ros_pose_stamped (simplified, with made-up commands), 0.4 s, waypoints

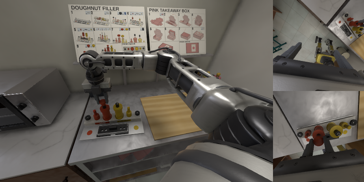R 488 -127 173, 0 0 -100, -51 -86 0, 32. L 329 200 468, 0 0 -100, 0 -100 0, 110. Base. Head -38 36. Camera 109 -53 488, 64 -49 -59, -61 -79 0
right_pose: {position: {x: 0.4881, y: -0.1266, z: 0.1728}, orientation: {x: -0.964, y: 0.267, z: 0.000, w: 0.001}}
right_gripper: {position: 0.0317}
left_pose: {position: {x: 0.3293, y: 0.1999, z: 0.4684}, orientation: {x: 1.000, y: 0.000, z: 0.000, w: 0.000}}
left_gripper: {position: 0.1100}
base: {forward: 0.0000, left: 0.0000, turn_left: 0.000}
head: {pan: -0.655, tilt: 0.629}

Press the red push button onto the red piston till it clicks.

right_pose: {position: {x: 0.4880, y: -0.1263, z: 0.1545}, orientation: {x: -0.964, y: 0.266, z: 0.002, w: 0.000}}
right_gripper: {position: 0.0222}
left_pose: {position: {x: 0.3301, y: 0.1997, z: 0.4683}, orientation: {x: 1.000, y: 0.000, z: 0.000, w: 0.000}}
head: {pan: -0.654, tilt: 0.628}
